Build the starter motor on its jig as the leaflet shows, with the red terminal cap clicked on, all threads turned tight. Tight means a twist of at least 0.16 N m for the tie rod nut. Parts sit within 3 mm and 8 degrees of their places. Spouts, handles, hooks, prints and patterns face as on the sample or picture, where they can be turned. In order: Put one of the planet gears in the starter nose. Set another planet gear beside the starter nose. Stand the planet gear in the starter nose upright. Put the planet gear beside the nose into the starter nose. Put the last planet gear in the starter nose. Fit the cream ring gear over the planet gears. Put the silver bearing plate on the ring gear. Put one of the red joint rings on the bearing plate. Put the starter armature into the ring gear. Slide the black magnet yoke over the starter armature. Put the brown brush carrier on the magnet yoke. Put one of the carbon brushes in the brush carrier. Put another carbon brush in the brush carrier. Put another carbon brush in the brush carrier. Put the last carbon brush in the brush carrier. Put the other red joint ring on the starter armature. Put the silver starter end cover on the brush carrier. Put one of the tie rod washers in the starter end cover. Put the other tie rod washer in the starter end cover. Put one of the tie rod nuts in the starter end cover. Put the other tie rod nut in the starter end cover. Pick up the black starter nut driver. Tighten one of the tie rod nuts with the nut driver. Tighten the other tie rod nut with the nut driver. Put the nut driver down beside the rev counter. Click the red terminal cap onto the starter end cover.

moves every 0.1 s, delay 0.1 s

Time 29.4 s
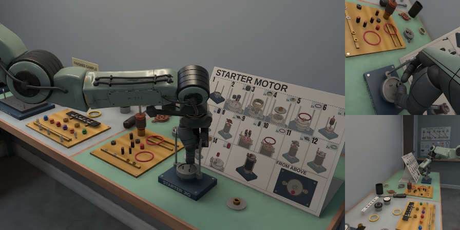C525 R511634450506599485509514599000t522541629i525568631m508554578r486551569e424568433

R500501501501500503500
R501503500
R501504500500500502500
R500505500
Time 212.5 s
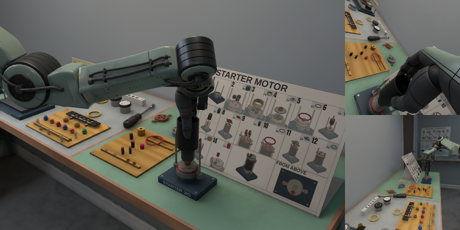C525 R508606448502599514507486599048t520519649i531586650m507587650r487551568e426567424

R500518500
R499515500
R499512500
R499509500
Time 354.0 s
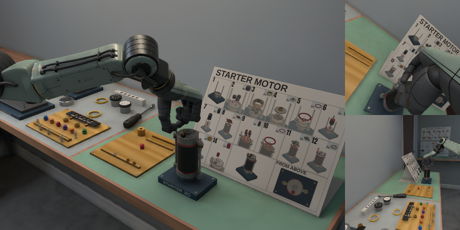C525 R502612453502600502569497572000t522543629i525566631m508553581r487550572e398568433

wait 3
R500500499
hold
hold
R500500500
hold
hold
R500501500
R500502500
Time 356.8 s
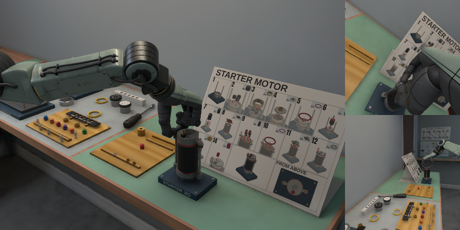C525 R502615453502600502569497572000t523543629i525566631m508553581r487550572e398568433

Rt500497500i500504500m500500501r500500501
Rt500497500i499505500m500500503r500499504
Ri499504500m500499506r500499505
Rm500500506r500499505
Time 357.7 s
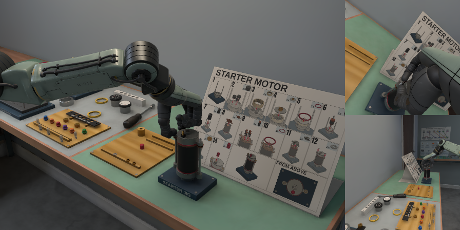C525 R502615453502600502569497572003t523540629i524573631m508553589r487548580e398568433

hold
R500494500
R500487500
R500484500
R499485500
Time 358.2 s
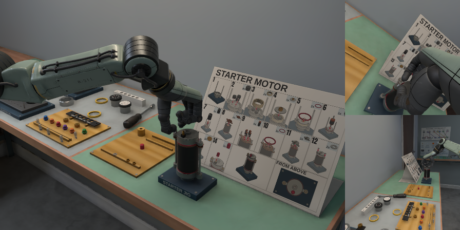C525 R502611453503600502570496572003t523540629i524573631m508553589r487548580e398568433

R500490500
hold
hold
hold
R497500502500503500500t500499500i500501500
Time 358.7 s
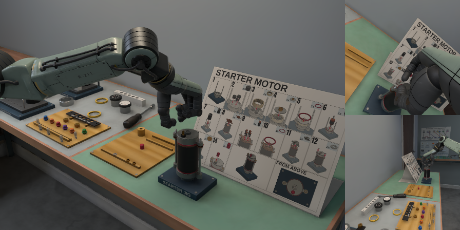C525 R502608453502600502569497572003t523540629i524573631m508553589r487548580e399567433

R493501504500506500500
R488503507500510500500
R484504509500514500500
R482504511500517500500
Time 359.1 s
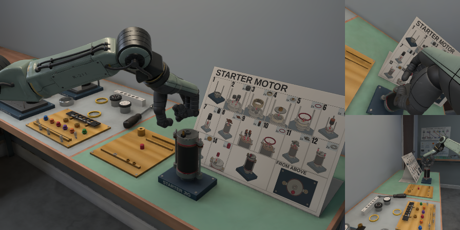C525 R499608454502600502576497565005t523540629i524573631m508553589r487548580e394570435

R482505512500518500500
R482506511500518500500
R481507511500518500500
R481508511499518500500
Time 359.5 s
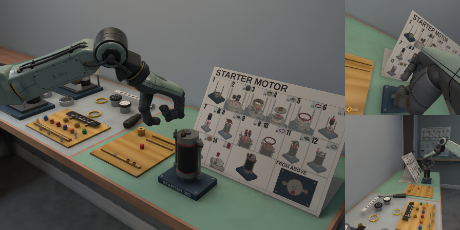C525 R490611460503600502592497540005t523539629i524573631m508553589r487548580e378576439

R482509511499517500500
R481510511500517500500
R481511511500518500500
R481512511500518500500
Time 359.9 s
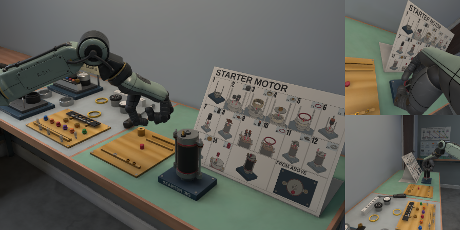C525 R482615464503600500599496513005t523539629i524573631m508553589r487548580e367579441

R482512510500517500500
R482513510500517500500
R481515510500518501500
R481516511500518501500
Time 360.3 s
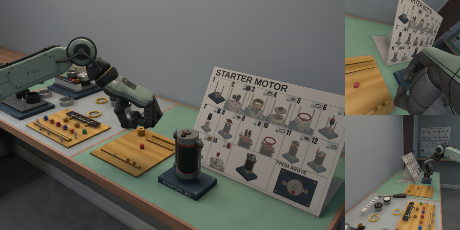C525 R475620468504600499599496490005t523539629i524573631m508553589r487548580e362580442

R482516511500518500500
R482518510500518500500
R482519509500518500500
R482519509500518500500
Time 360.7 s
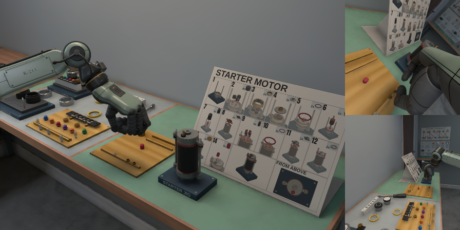C525 R466627473503600498593496463005t523539629i524573631m508553589r487548580e358580443

R482519510500517500500
R483519509500516500500
R484518508500515501500
R488513506500512501500
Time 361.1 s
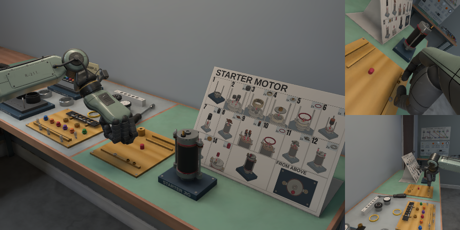C525 R458637477504600497578496438005t523539629i524573631m508553589r487548580e359580445

R492508504500508501500
R496504502
hold
hold
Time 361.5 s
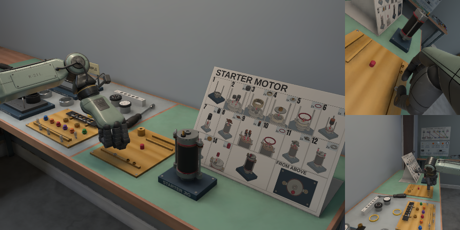C525 R454640479502600497571496430005t523539629i524573631m508553589r487548580e360580447

hold
hold
hold
R501500500
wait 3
R500506500
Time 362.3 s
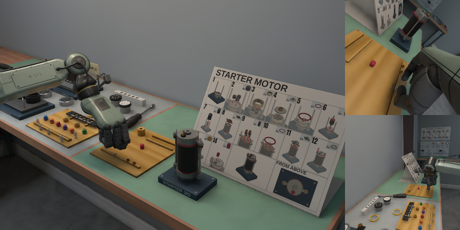C525 R455640479502600497572496430005t523539629i524573631m508553589r487548580e360580447

R499511500
R499511499
R499510499
R500508500
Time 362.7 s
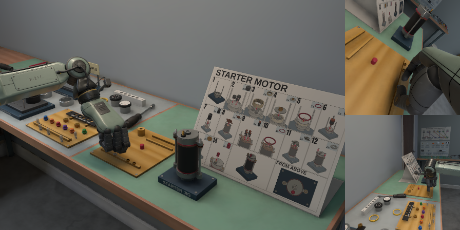C525 R455644478502600497572496430005t523539629i524573631m508553589r487548580e360580447

R500505500
R500504500
R500504500
R500503500
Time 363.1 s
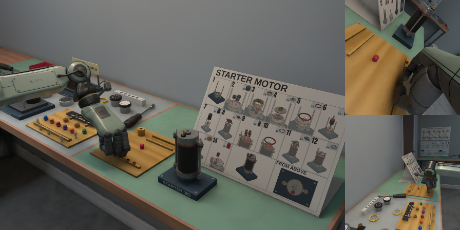C525 R454646478502600497572496430005t523539629i524573631m508553589r487548580e360580447

hold
Rt500499500
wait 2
R499501499
hold
R499501499
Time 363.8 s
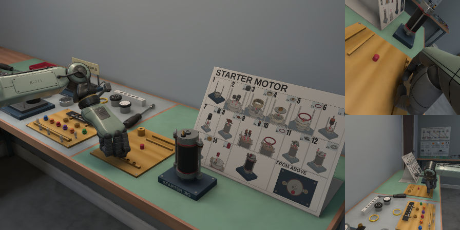C525 R454647478502600497572496430005t522539628i524573631m508553589r487548580e360580447

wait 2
Rt499503500i500497500
Rt500504500i501495500
Rt500504500
Rt500503500i500495500
Rt500503500i500496500
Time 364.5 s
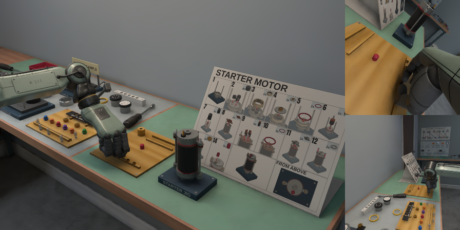C525 R454647478502600497572496430000t522543628i525569630m508553589r487548580e360580447

Ri500496500
Rt500500499i500499500
Rt500502498i500498498m500500497r500500497
Rm500499496r500500496
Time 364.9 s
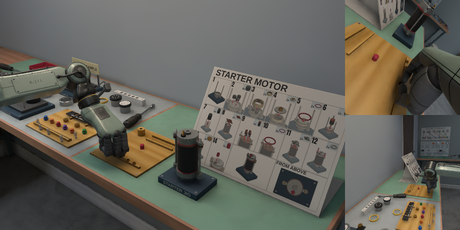C525 R454647478502600497572496430000t522543628i525567631m508553589r487549580e360580447

R500501500t501504499i501497499
Rm500500496r500500497
Rm500500496r500500497
Rt500503499m500500496r500500497
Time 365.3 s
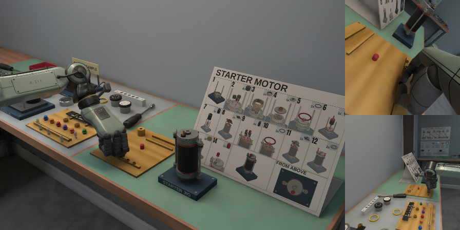C525 R454647478502600497572496430000t522544628i525567630m508552584r487549575e360580447

Rm500500496r500501497
hold
hold
Rm500501499r500501498
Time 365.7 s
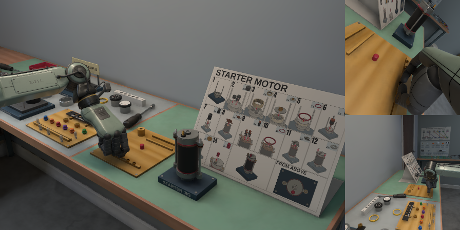C525 R454647478502600497572496430000t522544628i525567631m508553579r487550570e360580447

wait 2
R500500500
R500498500
R500497500
R500496500
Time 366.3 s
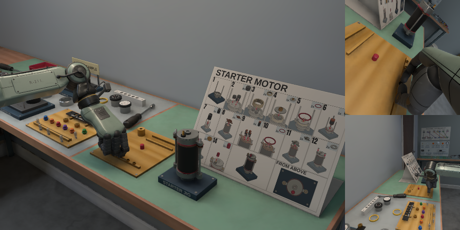C525 R454646478502600497572497430000t522544629i525567631m508553579r487550570e360580446

Rr500500501
Rt501502499i500498499m500500501
R501500500m500500502r500500502
Rm500499503r500499502
